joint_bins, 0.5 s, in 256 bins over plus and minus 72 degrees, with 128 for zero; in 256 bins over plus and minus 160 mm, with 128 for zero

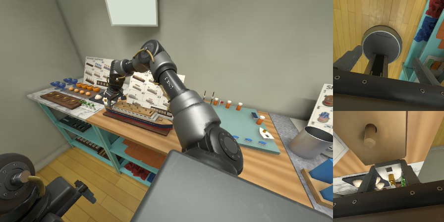R joints -58 142 26 68 -30 23 -51, 718 -493 90, 48 3 -88, -7 100 0, 51. L joints 124 -3 -91 123 -67 26 -138, 316 -21 127, 0 0 -100, 0 -100 0, 110. Torso joints 596. Base. Head -63 35. Camera 90 -79 489, 37 -73 -58, -89 -45 0

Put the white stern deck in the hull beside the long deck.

126 128 128 128 129 127 128 96 128 128 128 128 128 128 128 255 128 128 128 128 128 128
